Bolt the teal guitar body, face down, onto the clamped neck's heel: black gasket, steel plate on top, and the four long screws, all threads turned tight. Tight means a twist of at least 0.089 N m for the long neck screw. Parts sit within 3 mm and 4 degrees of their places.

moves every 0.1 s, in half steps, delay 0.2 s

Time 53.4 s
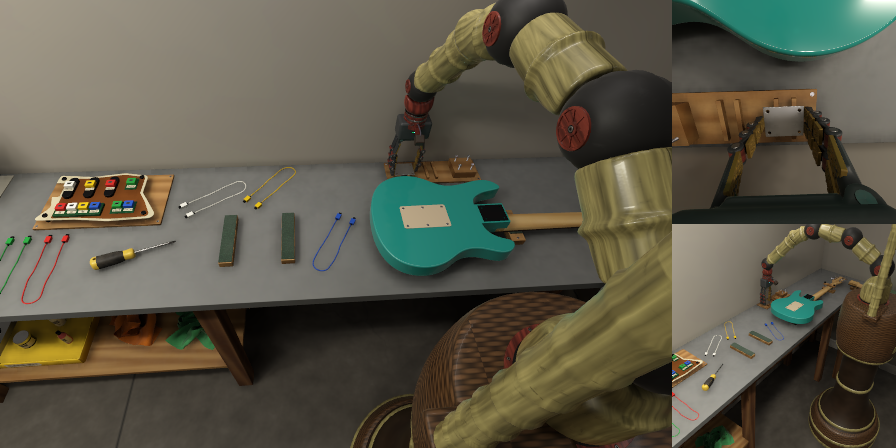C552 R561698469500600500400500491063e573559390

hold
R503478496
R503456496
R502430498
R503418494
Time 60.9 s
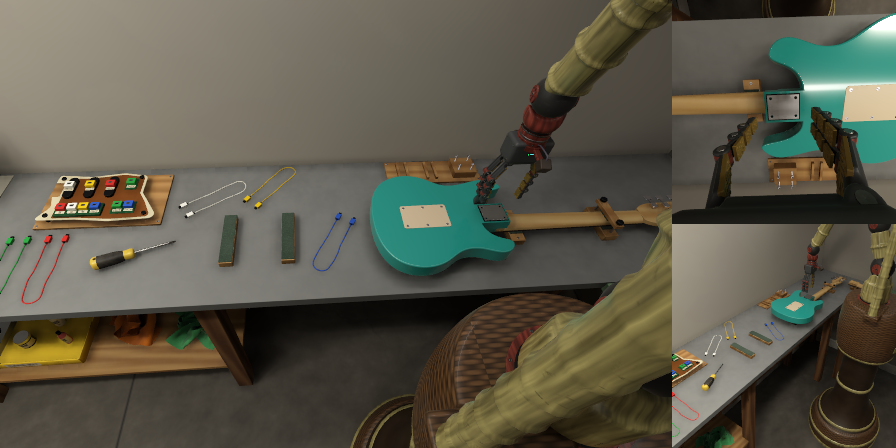C552 R612670415500600500400500491087e603513358

R481498588500500500461
R478498606
R477498612502500500460
R477504608504500499500
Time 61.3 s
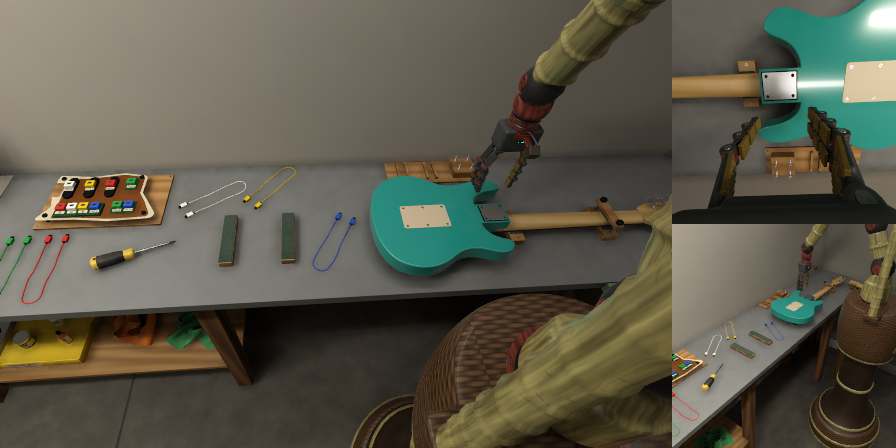C552 R609670428500600499400500491072e601518365

R481512600506500499500
R485522591508500502500
R488530583510500502500
R492538574512500500500
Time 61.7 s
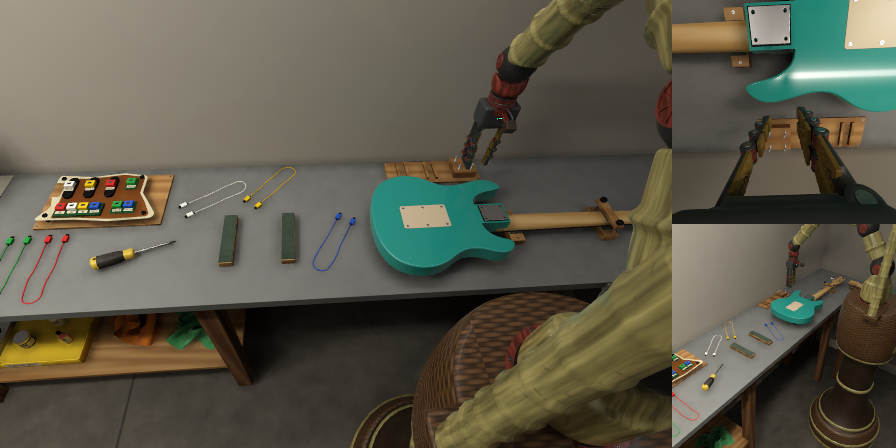C552 R605672451500600500400500491037e598529376

R495540568514500501500
R496534552512500502500
R498522534508500502500
R501508515
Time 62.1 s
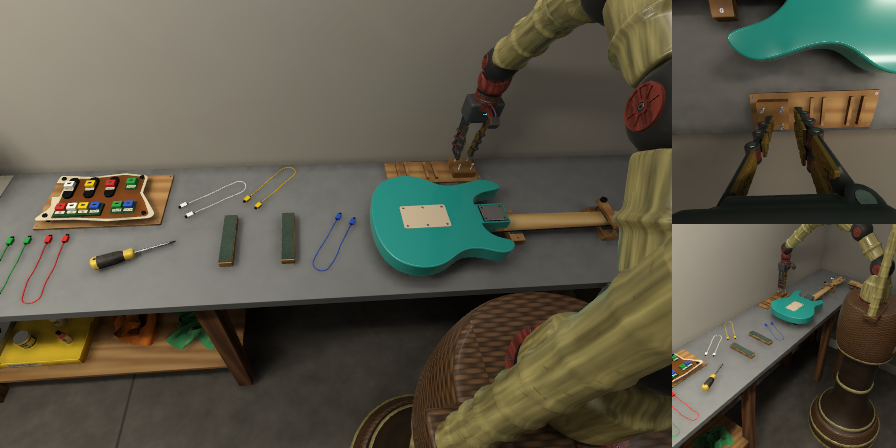C552 R602680469500600507400500491033e597542384

R502498502
hold
hold
hold
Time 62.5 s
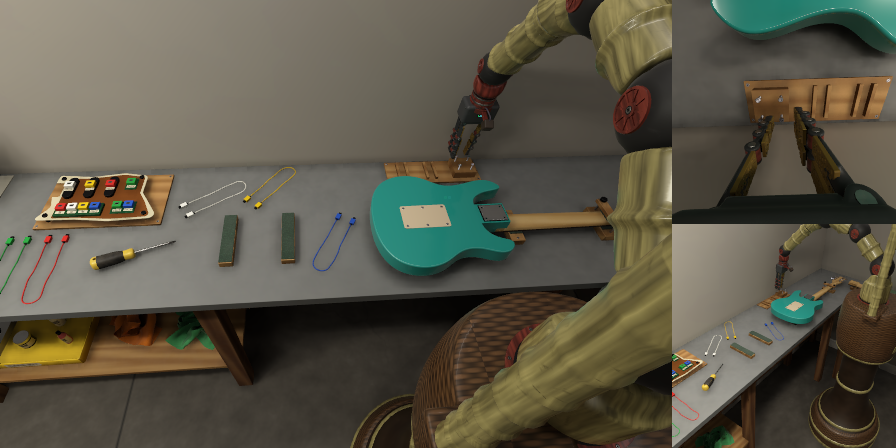C552 R602683474499600510400500491033e597546386

R500498498
hold
hold
hold
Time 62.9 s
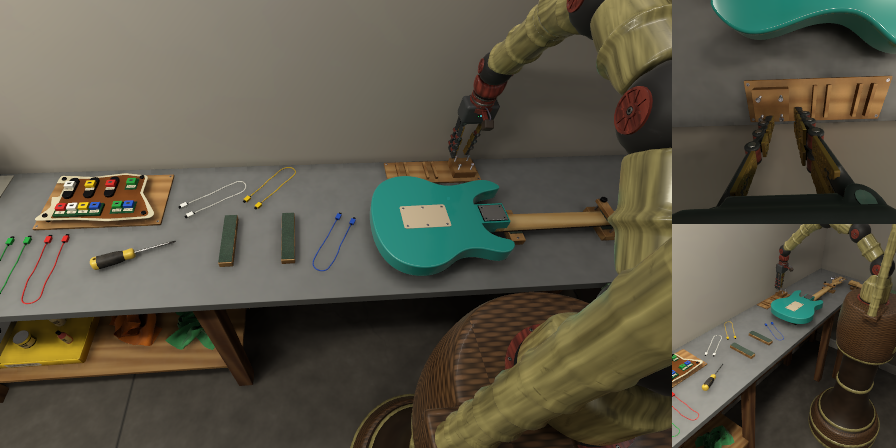C552 R602683474499599510400500491033e597546386

hold
R502506500502500500492
R506518503502500500486
R506526503
R506524503
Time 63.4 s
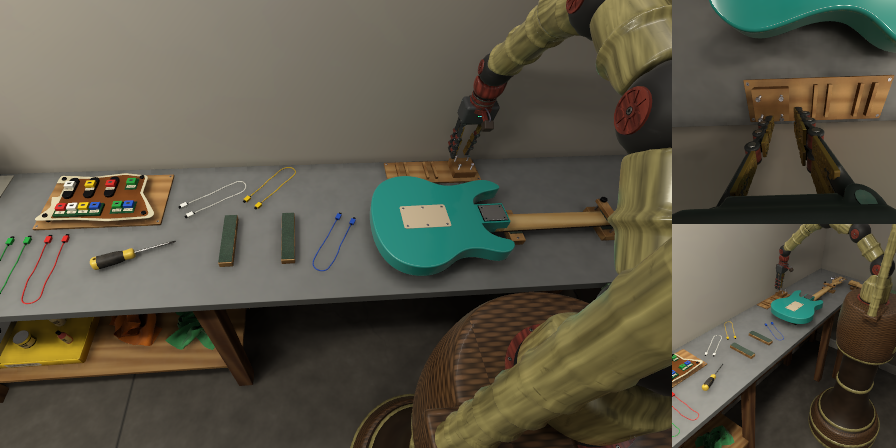C552 R602684474499599511400500491033e597547386

R502518500
R500512498
hold
R501500496
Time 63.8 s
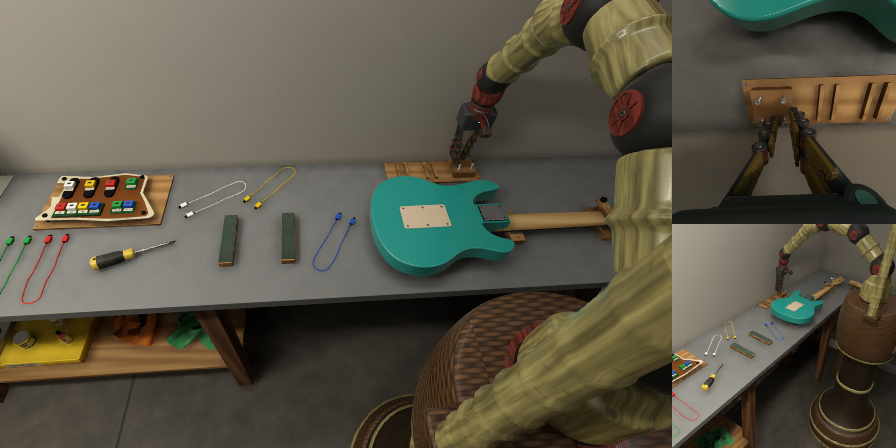C552 R603690475499599511400500491019e598551388

R500496498500500500482
hold
hold
hold
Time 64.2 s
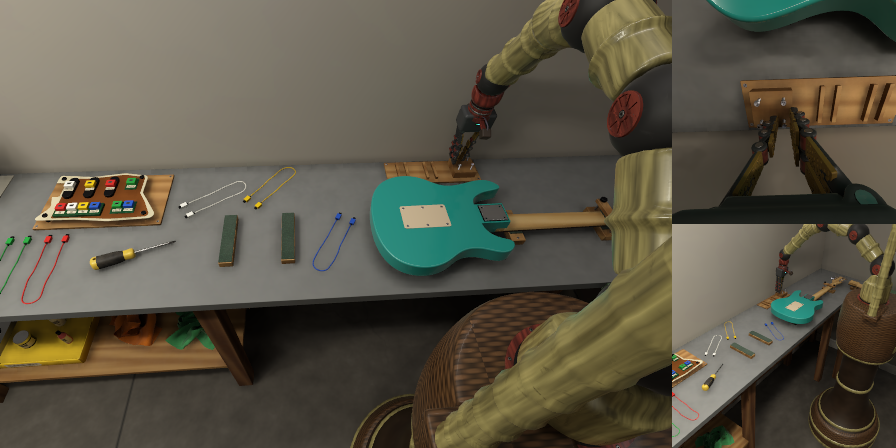C552 R603691475499599511400500491019e598552388

hold
hold
hold
hold
hold
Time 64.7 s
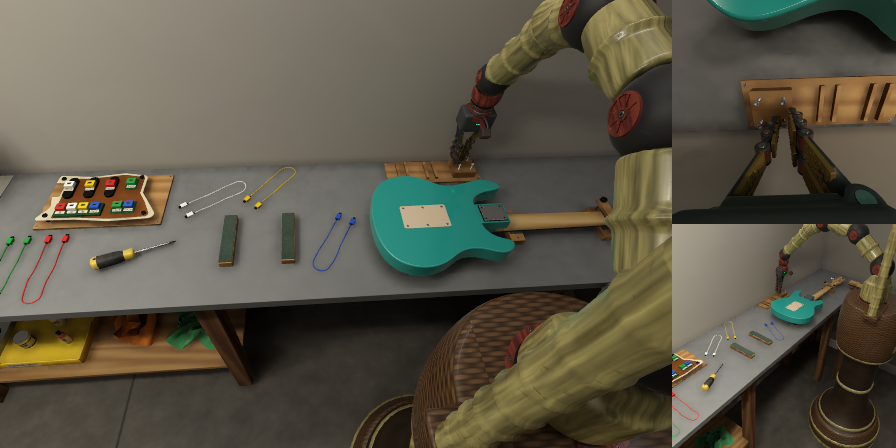C552 R603691475499599511400500491013e598552388

hold
hold
hold
hold
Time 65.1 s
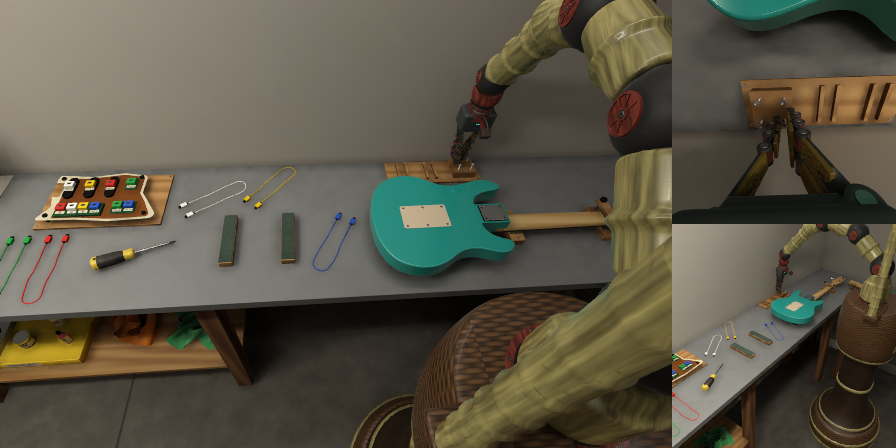C552 R603691475499599511400500491008e598552388

hold
R500494498
R500482498
R500466498
R501452496
R500450490
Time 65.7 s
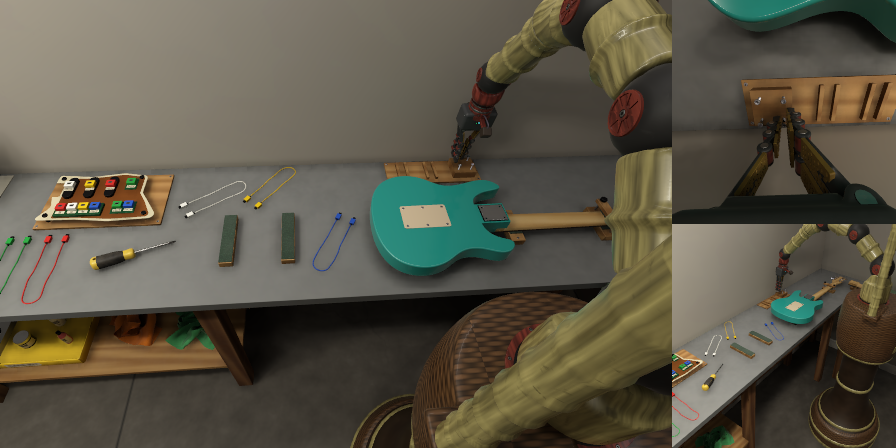C552 R603689475499599511400500491008e598551388

R502458478
R502474466
R503486462
R502492468
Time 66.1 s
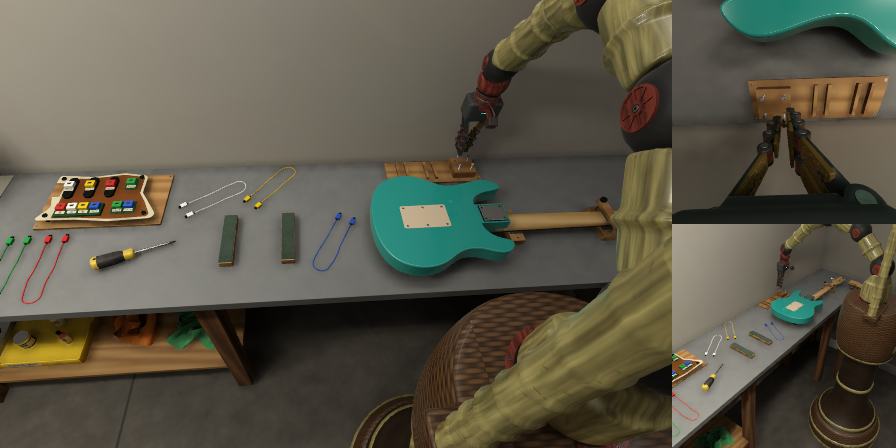C552 R603680472499599511400500491008e598544385

R502496480
hold
hold
hold
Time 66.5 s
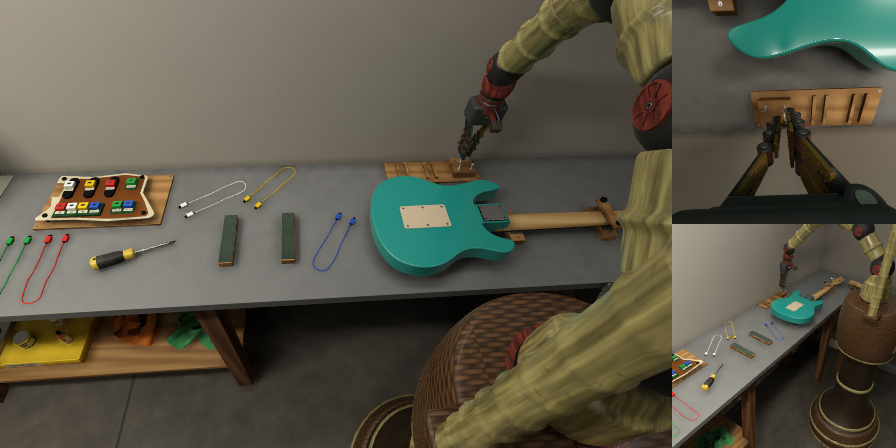C552 R604679467499599511400500491008e598539382

R500482490
R502464478
R504448460
R503446442
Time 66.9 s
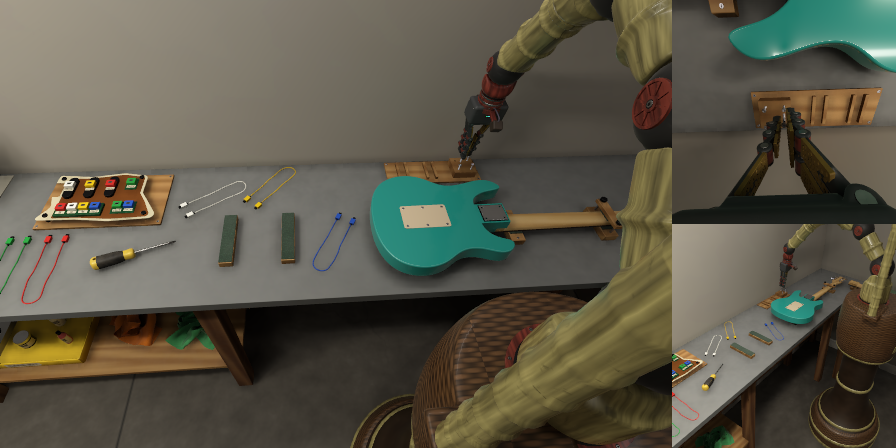C552 R604679466499599511400500491008e598538381

R505456423
R504470407
R504486393
R505494389
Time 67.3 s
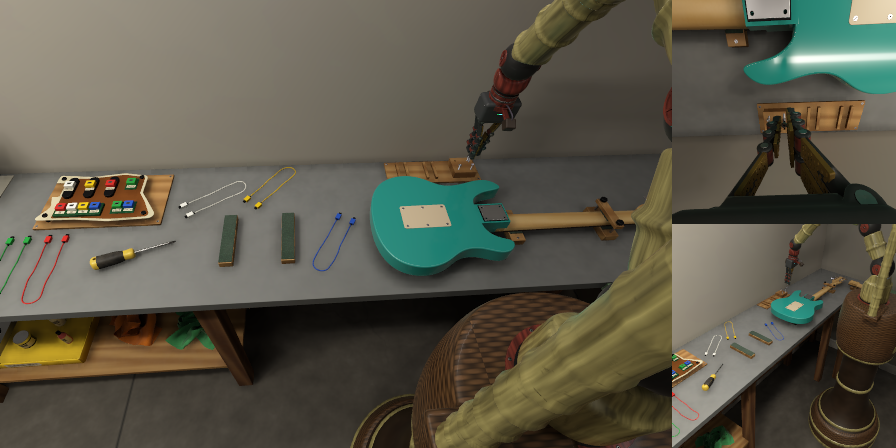C552 R605668453499599512400500491008e598526372

R505498387
R503498387
R503496389
R504498393
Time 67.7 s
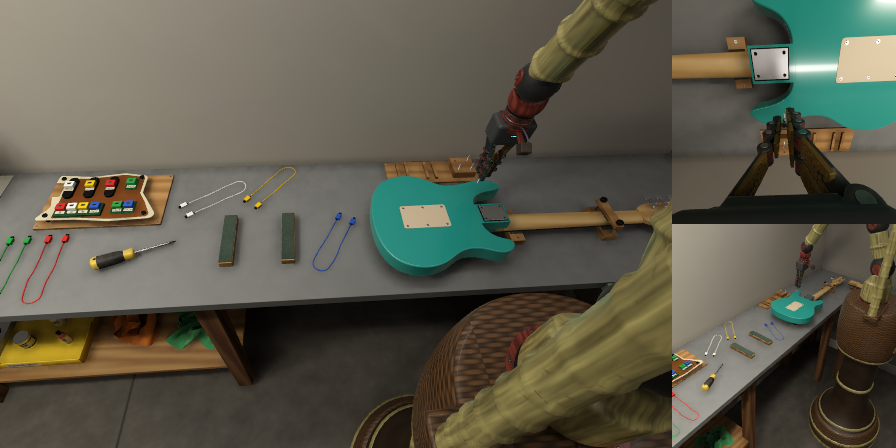C552 R606667429499599512400500491008e599515361

R505498411
R503502433
R501508464
R501516484
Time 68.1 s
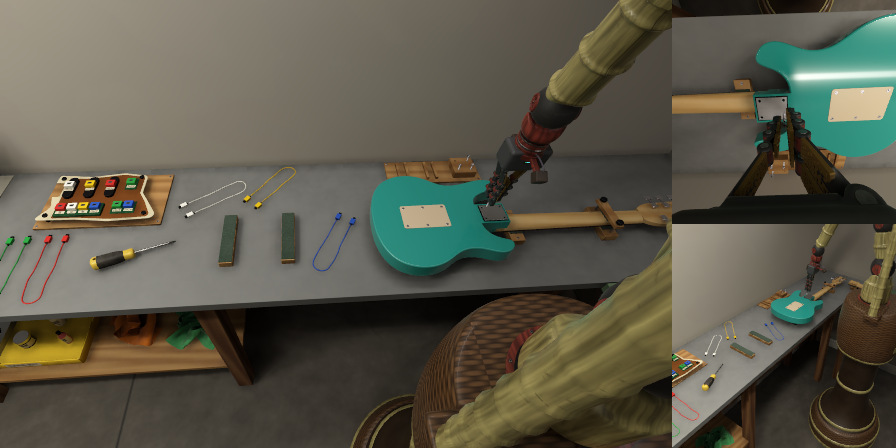C552 R606667409499599512400500491008e600509350

R501512494
hold
hold
hold
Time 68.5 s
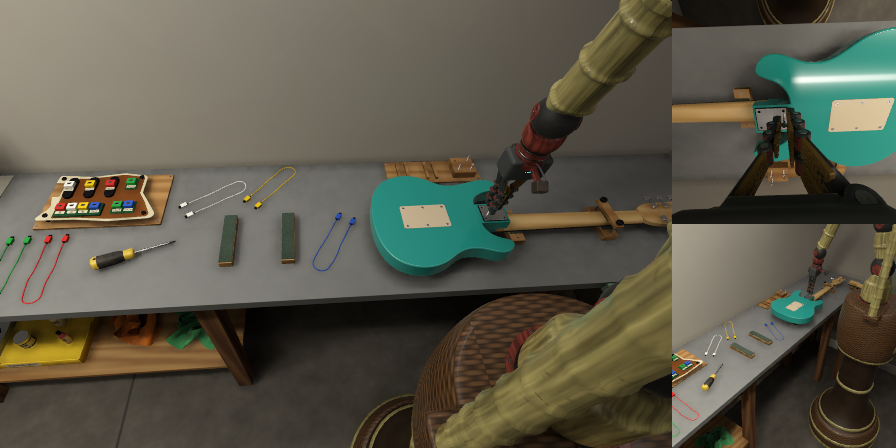C552 R606670406499599511400500491008e600509350

hold
hold
hold
hold
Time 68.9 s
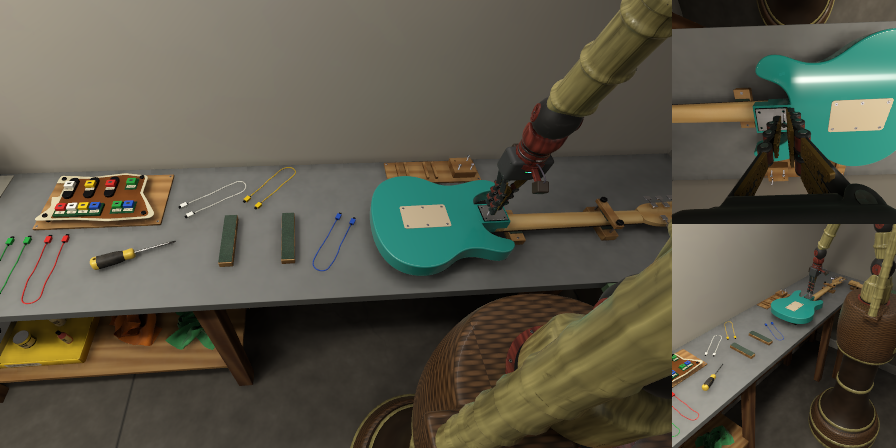C552 R607670405499599511400500491008e600509350

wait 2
R501500496
R503504494
R503506496
R500506498
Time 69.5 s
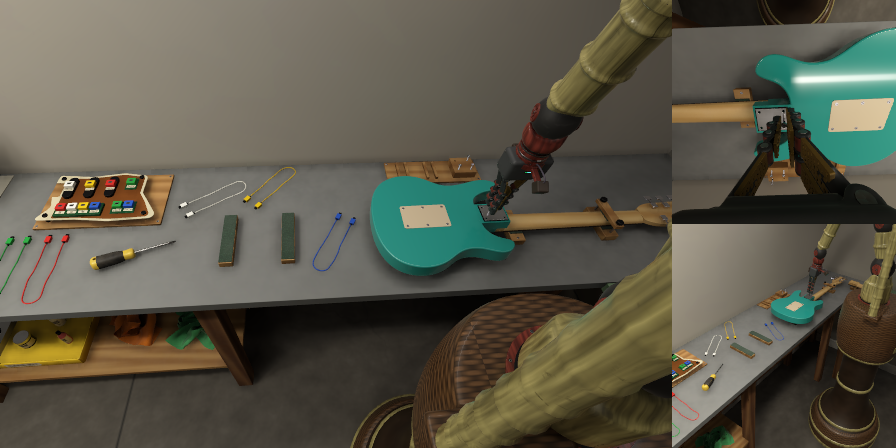C552 R607670405499599511400500491008e600509350

R500504498
R500504498
R500502498
R500504498
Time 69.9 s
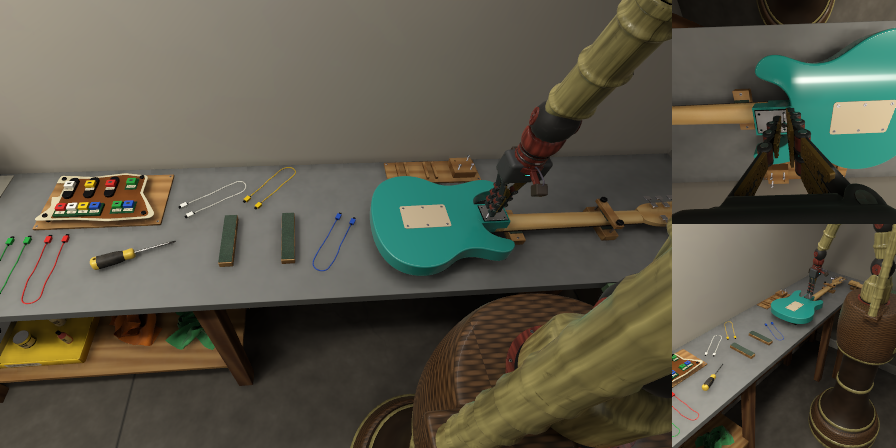C552 R607672405499599511400500491008e600510351

R500504498
R501504496
Re499504518
hold
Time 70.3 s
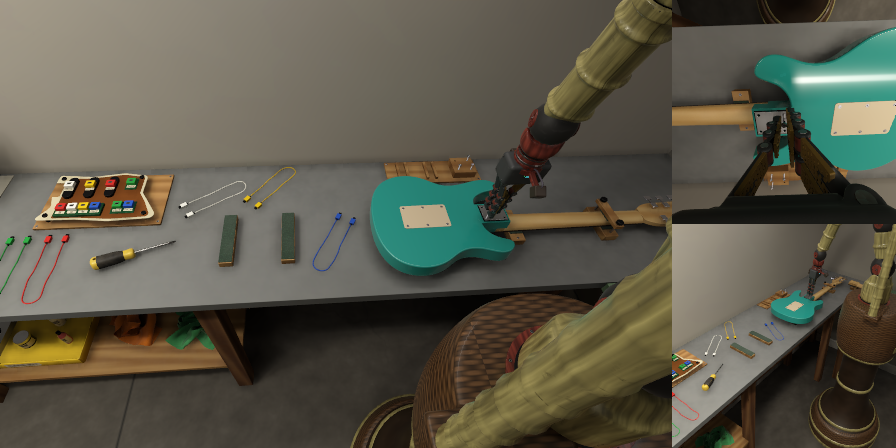C552 R607673405499599511400500491008e600511352

R500498498
hold
hold
R500510498
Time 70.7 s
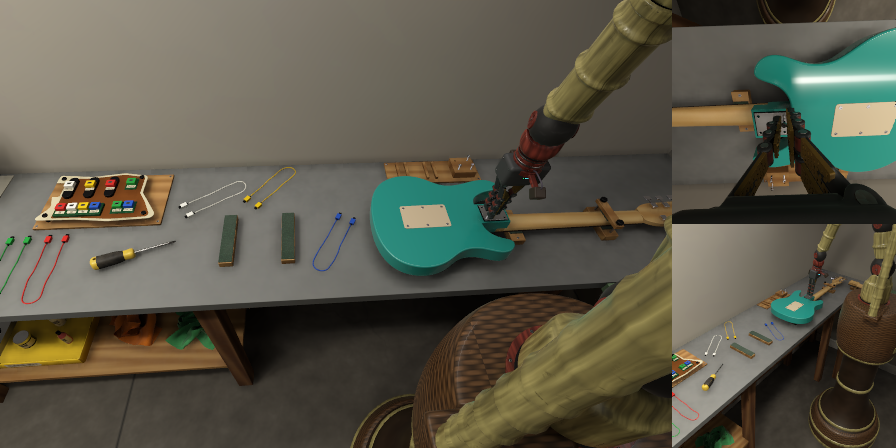C552 R607674405499599511400500491008e601511353

R498522498
R498526498
R500522498
R500516498
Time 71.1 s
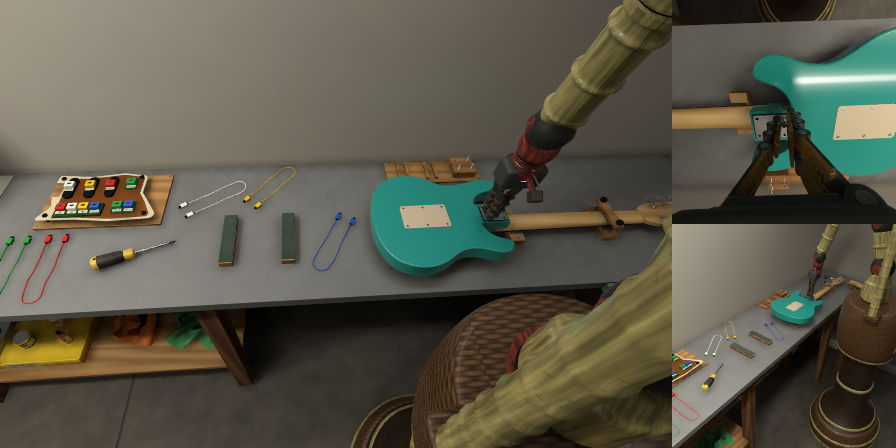C552 R607678405499599511400500491008e601513354

R500508498500502500500
R500502500496514499500
R498500500490530498500
R498500502490560500500
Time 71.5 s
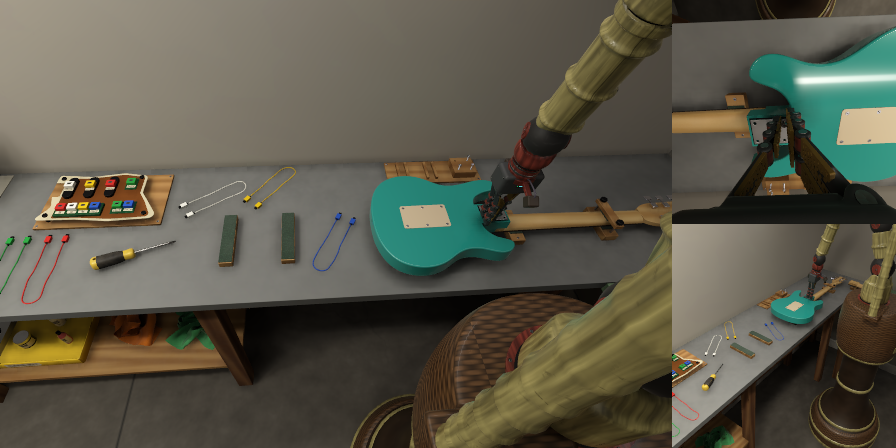C552 R607681405499599510400500493008e601516357

R496500501491588502500
R496500501495606505500
R495500503495614505500
R497500504497618504500
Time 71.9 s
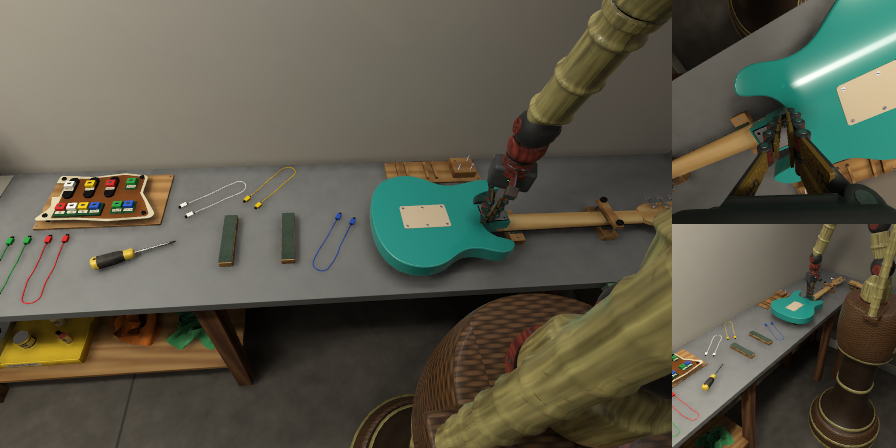C552 R606681406502600502409501541008e599517360

R497500504500620500500
R499500504500620500500
R501500506500620500500
R503500505502620500500
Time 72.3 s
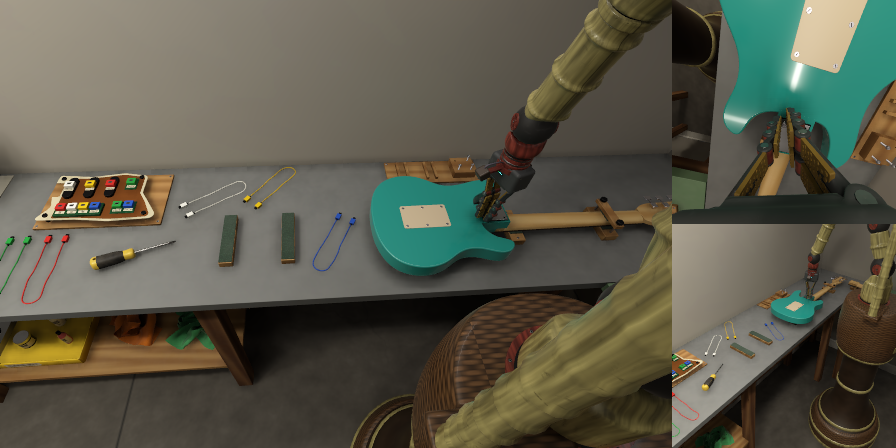C552 R605681407500600500472500596008e599518361

R505500505502620498500
R506500503500620498500
R507500503500620500500
R508500502500620500500
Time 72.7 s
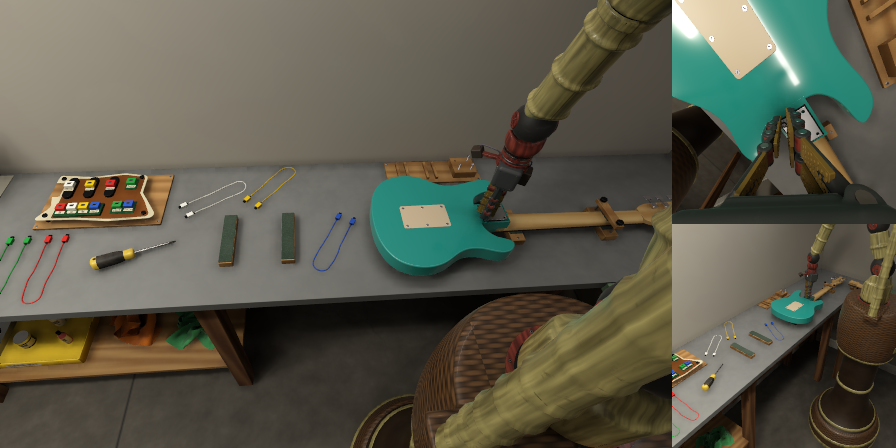C552 R605681408500600500555500583008e599518361

R508500500500618498500
R506500499500584498500
R504500499500538498500
hold
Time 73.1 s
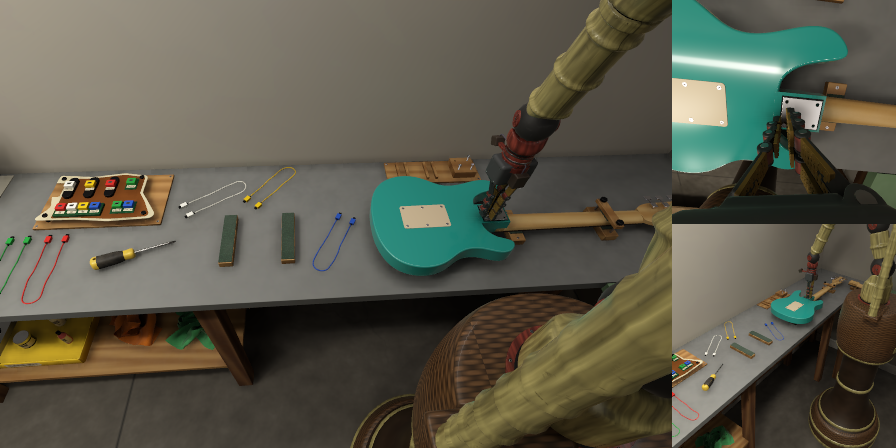C552 R606681409500600500599500514008e600519362

hold
R502500498500500500510
R502500498500500500509
hold
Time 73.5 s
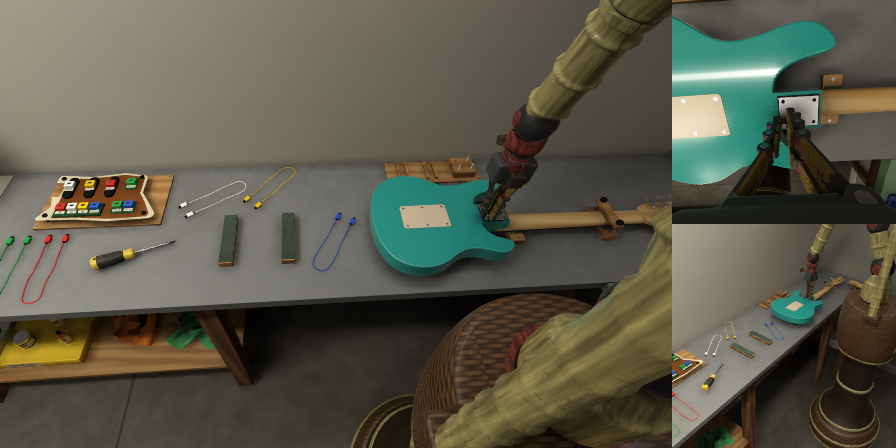C552 R606681409500600500600500506008e600519362

hold
hold
hold
hold
